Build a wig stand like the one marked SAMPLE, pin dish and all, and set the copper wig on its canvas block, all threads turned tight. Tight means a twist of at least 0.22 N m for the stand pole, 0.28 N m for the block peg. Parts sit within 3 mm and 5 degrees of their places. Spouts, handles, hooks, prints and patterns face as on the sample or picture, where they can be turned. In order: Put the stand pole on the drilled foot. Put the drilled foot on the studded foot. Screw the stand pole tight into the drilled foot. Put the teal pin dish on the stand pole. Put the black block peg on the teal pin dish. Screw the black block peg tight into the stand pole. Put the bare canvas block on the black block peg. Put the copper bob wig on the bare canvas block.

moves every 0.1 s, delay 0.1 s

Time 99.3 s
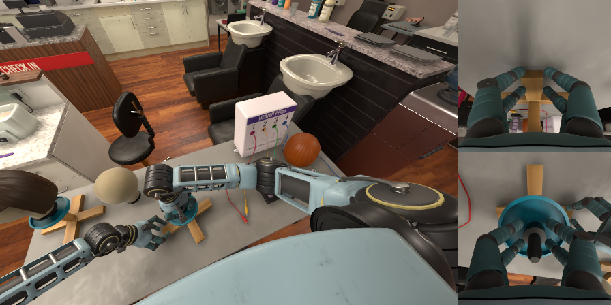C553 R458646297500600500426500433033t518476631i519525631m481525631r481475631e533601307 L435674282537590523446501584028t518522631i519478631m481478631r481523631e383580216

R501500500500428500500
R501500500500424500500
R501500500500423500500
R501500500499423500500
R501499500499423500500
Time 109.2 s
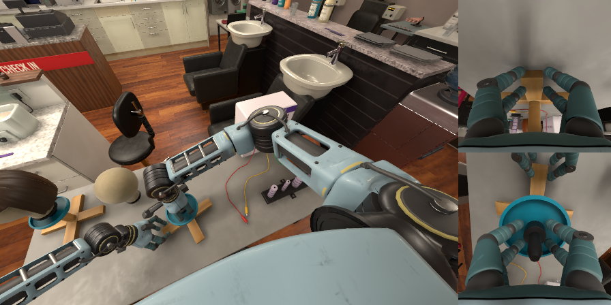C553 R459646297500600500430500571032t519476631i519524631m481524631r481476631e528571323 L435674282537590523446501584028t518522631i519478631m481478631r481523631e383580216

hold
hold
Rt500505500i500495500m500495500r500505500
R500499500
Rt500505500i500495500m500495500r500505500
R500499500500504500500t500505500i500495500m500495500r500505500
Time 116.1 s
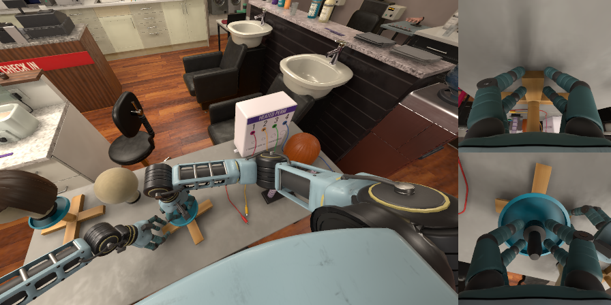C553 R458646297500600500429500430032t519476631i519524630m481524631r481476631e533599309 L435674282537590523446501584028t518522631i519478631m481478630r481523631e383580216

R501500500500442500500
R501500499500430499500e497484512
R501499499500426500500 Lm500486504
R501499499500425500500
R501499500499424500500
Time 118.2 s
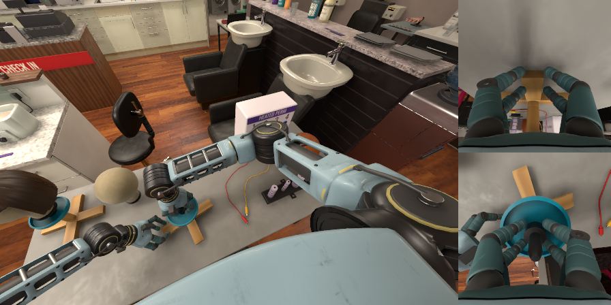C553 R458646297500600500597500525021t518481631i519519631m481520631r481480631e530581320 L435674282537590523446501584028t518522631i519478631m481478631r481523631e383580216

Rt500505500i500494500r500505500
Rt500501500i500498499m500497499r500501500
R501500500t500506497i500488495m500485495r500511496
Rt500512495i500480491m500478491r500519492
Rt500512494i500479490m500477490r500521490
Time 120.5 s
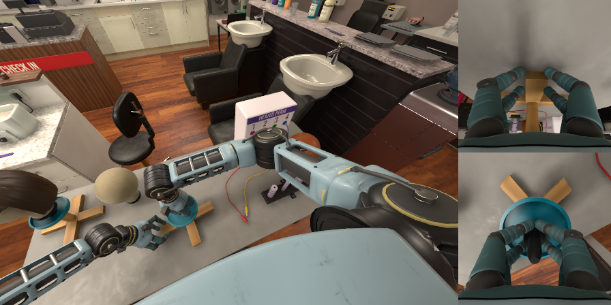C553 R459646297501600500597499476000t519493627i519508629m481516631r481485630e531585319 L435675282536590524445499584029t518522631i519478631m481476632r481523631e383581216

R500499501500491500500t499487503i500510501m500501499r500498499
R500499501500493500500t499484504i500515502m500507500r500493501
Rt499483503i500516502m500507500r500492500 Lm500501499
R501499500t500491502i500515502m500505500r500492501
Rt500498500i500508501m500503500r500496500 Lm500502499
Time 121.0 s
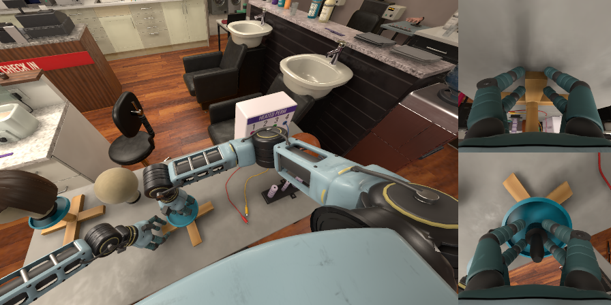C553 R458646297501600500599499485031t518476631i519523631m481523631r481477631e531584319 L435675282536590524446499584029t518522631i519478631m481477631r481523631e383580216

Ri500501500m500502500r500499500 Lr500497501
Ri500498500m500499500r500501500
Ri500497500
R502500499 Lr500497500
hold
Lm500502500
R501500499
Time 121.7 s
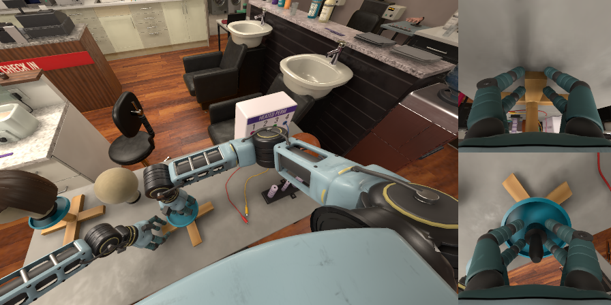C553 R459646297501600500599499485031t519477631i519523631m481523631r481477631e531584319 L435675282536590524446499584029t518522631i519478631m481477631r481522631e383580216

hold
Lm500503500
hold
R501499500t500494500i500506500m500506500r500494500 L502503498
R501494500 L501498498m500503499
R501487500t500495500m500505500 L501490498
R502473499 L499474499498500501500
R504462499 L497458501498499502500m500501500
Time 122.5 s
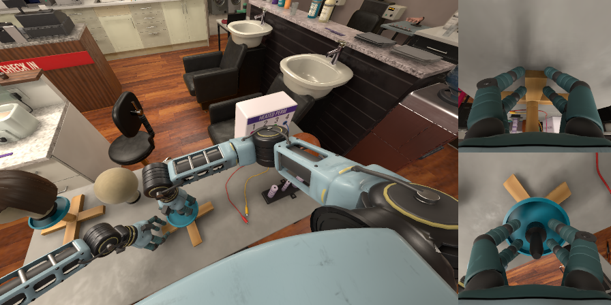C553 R459643297501600500599499485042t519471631i519529631m481529631r481471631e531583319 L435672282536590523446500584029t518522631i519478631m481479631r481521631e383579214

R512456503500500501500 L492444505496497503500m500499500r500501500
R524460508 L489438510494494504500m500498501r500502500
R536472514 L485435514493493505500
R542486517 L482435517493493506500
R537496515 L479436519493493506500m500499500e495480507
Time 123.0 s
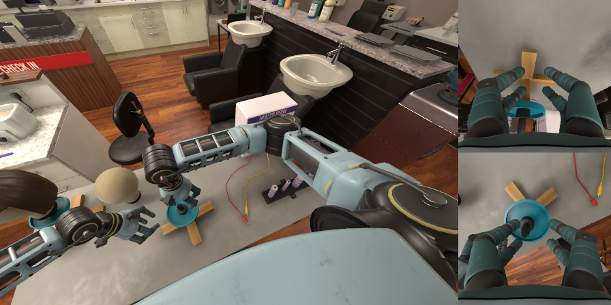C553 R468628300499600500599501485042t519471631i519529631m481529631r481471631e541577325 L430647286529594519439502579029t518522631i519478631m481478631r481522631e380570212

R528500511 L475439522492492507500
R516500505 L470444526492491507500
L465451531491490508500
L458465537491489509500
L453479541491489510500
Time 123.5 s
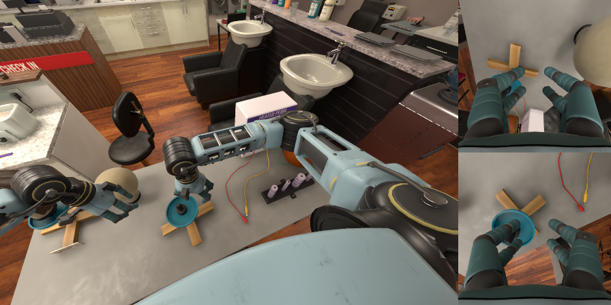C553 R475628303500600500599500485042t519471631i519529631m481529631r481471631e548577326 L416625297517598511429504571029t518522631i519478631m481477631r481522631e379565220

L450490544492489510500
L450495544493490509500
L452497541495491508500
L456499537496492508500
L466499528497494507500
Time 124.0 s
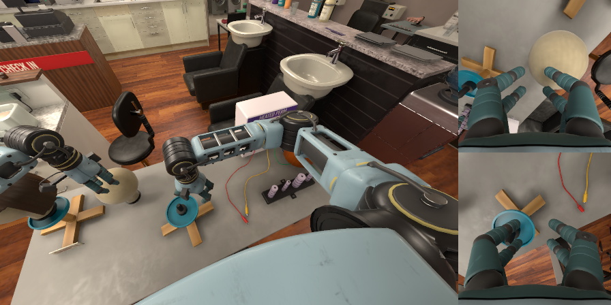C553 R475628303500600500599500485042t519471631i519529631m481529631r481471631e548577326 L395623314505600502420503560029t518522631i519478631m481477631r481522631e382566237

L477499520498496505500
L488499511
hold
hold
hold
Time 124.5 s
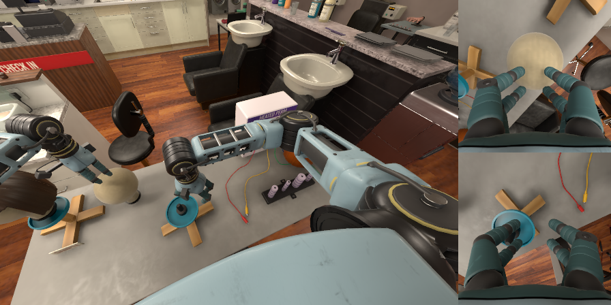C553 R475628303500600500599500485042t519471631i519529631m481529631r481471631e548577326 L389623319501600500418501557029t518522631i519478631m481477631r481522631e384566243

hold
hold
hold
L502499500
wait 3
Lt500501500r500501500
Lt500511502i500489502m500489502r500512502
Lt500532501i500465501m500465501r500536501
Lt500556492i500444492m500444492r500556492
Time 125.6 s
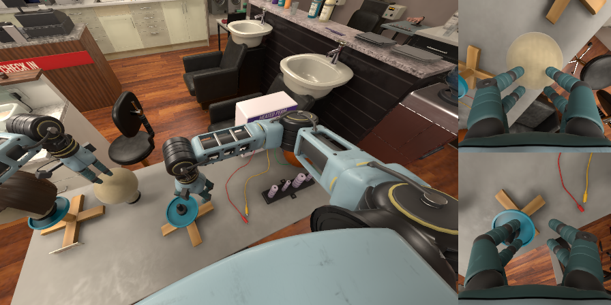C553 R475628303500600500599500485042t519471631i519529631m481529631r481471631e548577326 L389623320501600500418500557049t518533633i519468633m481468633r481532633e384566243

Lt500558482i500442483m500442483r500558483
Lt500541481i500454479m500455479r500545479
Lt500522486m500474484
Lt500509493
Lm500495496
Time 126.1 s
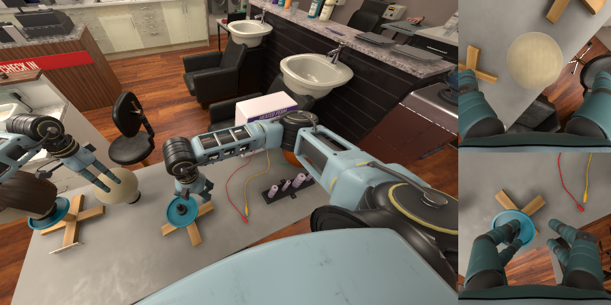C553 R475628303500600500599500485042t519471631i519529631m481529631r481471631e548577326 L389623320501600500418500557112t518594614i519407614m481407614r481592614e384566243

L502501499t500496503i500503502m500503502r500498502
L502506499500500501500t500496503i500505505m500506505r500494506
L502514499i500504503m500504503r500497502
L502526499t500496503i500507505m500507505r500491506
L502536499t500499500i500500499m500500499r500500498
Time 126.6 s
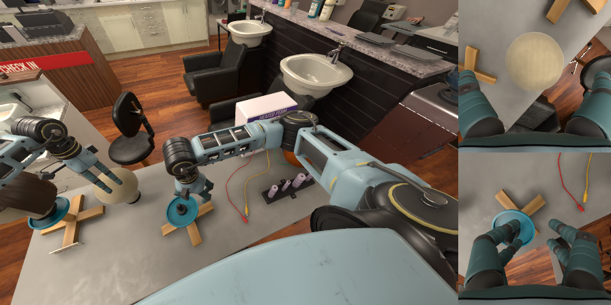C553 R475628303500600500599500485042t519471631i519529631m481529631r481471631e548577326 L389627319500600500418500557112t518590616i519411617m481411617r481588618e385567243

L502542499t500495504i500504503m500507505r500497502
L501542499t500501499i500497498m500497498r500504497
L501535499t500502499
L501525499e504506504
hold
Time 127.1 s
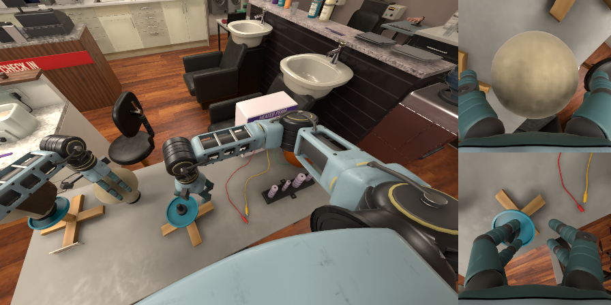C553 R475628303500600500599500485042t519471631i519529631m481529631r481471631e548577326 L389643319500600499418500557112t518590617i519410617m481411617r481589617e387573244

L501505499
hold
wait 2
Lt500496502i500502501m500504502r500495503
hold
Lt500496502i500503501m500504502r500495503
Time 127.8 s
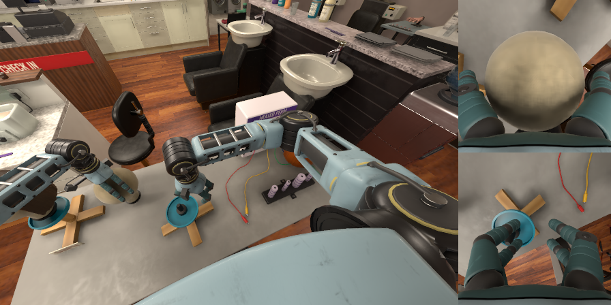C553 R475628303500600500599500485042t519471631i519529631m481529631r481471631e548577326 L389645319500600500418500557112t518587618i519411617m481413618r481587619e387572244

Lt500495503i500504502m500505503r500495503
Lt500495503i500505502m500506503r500495502
Lt500495503i500506503m500505503r500495502
Lt500495503i500505503m500505503r500495503
Lt500496503i500506504m500505504r500495504
Lt500495504i500506504m500505504
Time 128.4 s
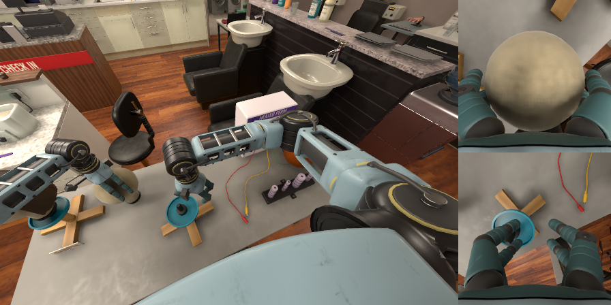C553 R475628303500600500599500485042t519471631i519529631m481529631r481471631e548577326 L389645319500600500418500557112t518580623i519419621m481420622r481579622e387572244

Lt500495504m500505504r500496503
Lt500499500i500505503m500501500r500500499
Li500504503m500501500r500500499
Lt500493503i500504502m500509504r500494503
Lt500484507i500515506m500521509r500481508
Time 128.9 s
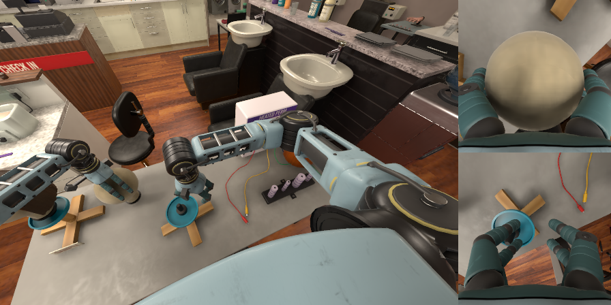C553 R475628303500600500599500485042t519471631i519529631m481529631r481471631e548577326 L389645319500600500418500557112t518577624i519424625m481423624r481577624e387572244

Lt500477509i500527508m500532510r500468510
Lt500476508i500530509m500535510r500466510
R502500500 L501499499r500468509
R506500502 L501494499i500530509
R513500505 L501485499
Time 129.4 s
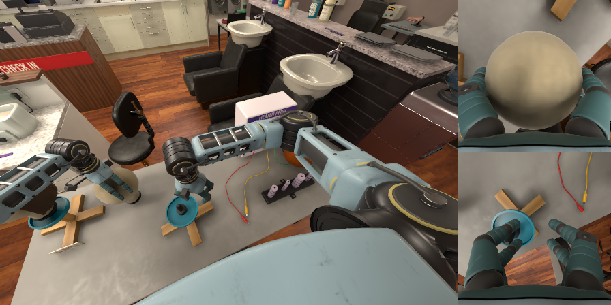C553 R475628303500600500599500485042t519471631i519529631m481529631r481471631e548577326 L389644319500600500418500557112t519573626i519425626m481424625r481573626e387572245

R526500510 L507470498500502500500
R540499514 L516455495500505500500
R552499519 L532447490500511500500
R559499522 L545449484500517500500
R559500522500500500500 L554453481500522500500
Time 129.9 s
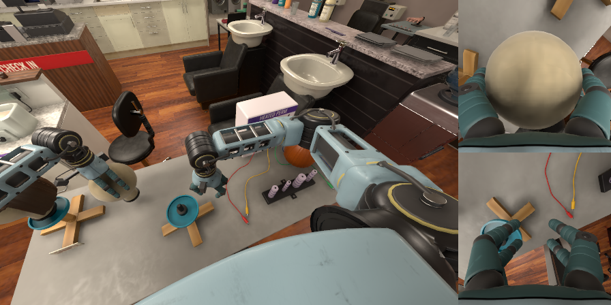C553 R491628310499600500599501485042t519471631i519529631m481529631r481471631e566575326 L397629317500600500424499565112t519573626i519425626m481424625r481573626e384567241

R554500520 L558457480500524500500
R541500515 L559459480499525500500
R528500510 L560460479499525500500
R515500505 L560460479499525500500
R507500502 L559460479499524499500
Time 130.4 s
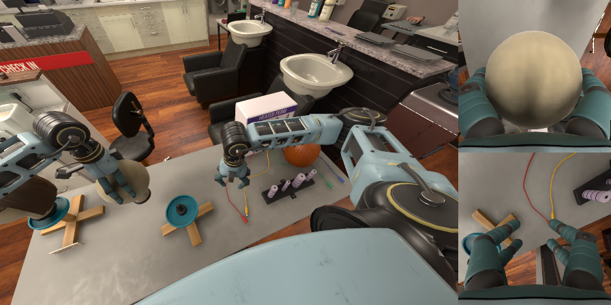C553 R507628316499600500599501485042t519471631i519529631m481529631r481471631e583571322 L420612309499600500451499587112t519573626i519425626m481424625r481573626e383563242

L559459479499524499500
L559459479499524499500
L560459479500525500500e515483530
L560460479500524500500e516473531
L556464480500523500500e519471530
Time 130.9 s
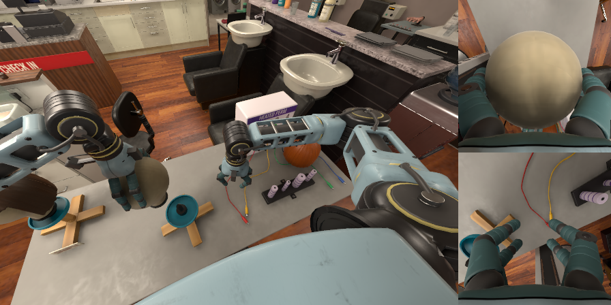C553 R507629316500600500599500485042t519471631i519529631m481529631r481471631e584571322 L445597301499600501483499599112t519573626i519425626m481424625r481573626e388557252

L550472482499521499500e518473526
L537490486499516499500e514481518
L524506490500510499500e508492510
L511517494m500536510r500470508e504499504
L504518497
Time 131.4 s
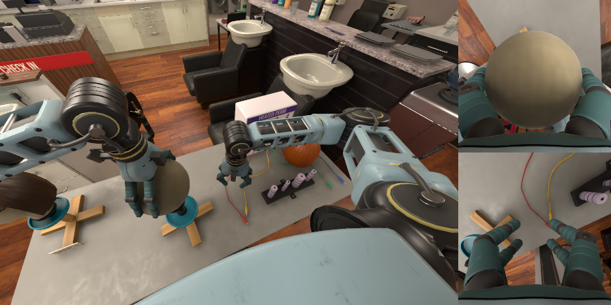C553 R507628316500600500599500485042t519471631i519529631m481529631r481471631e583571322 L459594296499600500504500600112t519573626i519425626m481424625r481573626e393550259

L501512498
hold
hold
hold
hold
hold
